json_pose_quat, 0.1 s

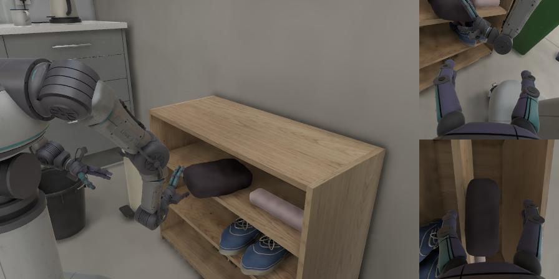R 361 -299 471, 92 -38 13, -7 15 99, 83, tips 0 -50 96, 8 49 97, -8 49 97. L 270 -70 513, -10 -90 -42, -98 2 18, 83, tips 0 50 96, 8 -49 97, -8 -49 97. Camera -496 -503 978, 91 13 -38, 13 -99 -2
{"right": {"position": [0.361, -0.299, 0.471], "rotation": [0.646, 0.529, 0.396, 0.383], "gripper": 0.083, "thumb": [0.000, -0.050, 0.096], "index": [0.008, 0.049, 0.097], "middle": [-0.008, 0.049, 0.097]}, "left": {"position": [0.270, -0.070, 0.513], "rotation": [0.434, 0.623, -0.569, 0.316], "gripper": 0.083, "thumb": [0.000, 0.050, 0.096], "index": [0.008, -0.049, 0.097], "middle": [-0.008, -0.049, 0.097]}}

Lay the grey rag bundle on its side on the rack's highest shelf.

{"right": {"position": [0.346, -0.274, 0.483], "rotation": [0.652, 0.536, 0.387, 0.371], "index": [0.008, 0.048, 0.097]}, "left": {"position": [0.270, -0.071, 0.513]}}
